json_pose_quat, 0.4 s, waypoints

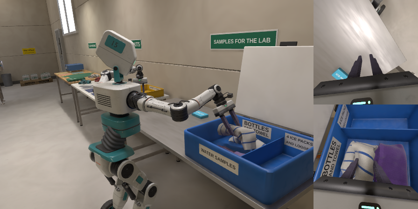R 352 -702 148, 7 -50 -86, -96 21 -20, 57. L 512 317 182, 0 0 -100, -74 68 0, 30. Base. Camera -794 -1277 687, 66 70 -28, 71 -70 -7
{"right": {"position": [0.352, -0.702, 0.148], "rotation": [0.131, 0.585, -0.767, 0.228], "gripper": 0.057}, "left": {"position": [0.512, 0.317, 0.182], "rotation": [0.000, 0.402, -0.916, -0.002], "gripper": 0.030}, "base": [0.000, 0.000, 0.000]}

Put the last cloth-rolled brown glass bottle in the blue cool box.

{"right": {"position": [0.351, -0.702, 0.114], "rotation": [0.130, 0.587, -0.768, 0.223], "gripper": 0.048}}
